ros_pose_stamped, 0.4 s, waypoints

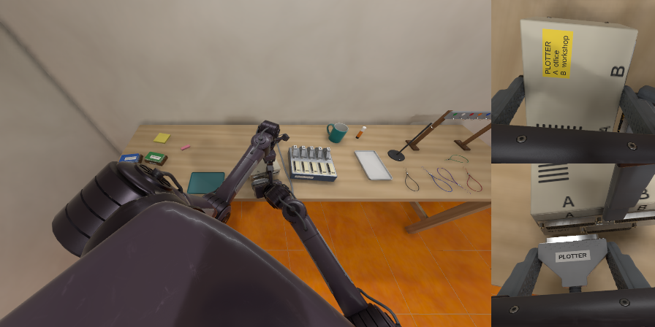R 457 255 64, 39 58 -71, 83 -56 0, 69. L 545 308 89, 1 2 -100, -55 -83 -2, 100. Camera 113 52 716, 47 40 -79, 65 -76 0
right_pose: {position: {x: 0.4571, y: 0.2553, z: 0.0645}, orientation: {x: -0.817, y: -0.434, z: -0.335, w: 0.176}}
right_gripper: {position: 0.0690}
left_pose: {position: {x: 0.5448, y: 0.3079, z: 0.0892}, orientation: {x: -0.957, y: 0.289, z: -0.002, w: 0.009}}
left_gripper: {position: 0.0998}

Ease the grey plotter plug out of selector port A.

right_pose: {position: {x: 0.4545, y: 0.2507, z: 0.0681}, orientation: {x: -0.809, y: -0.445, z: -0.337, w: 0.183}}
right_gripper: {position: 0.0593}
left_pose: {position: {x: 0.5422, y: 0.3033, z: 0.0891}, orientation: {x: -0.957, y: 0.289, z: 0.000, w: 0.002}}
left_gripper: {position: 0.0898}
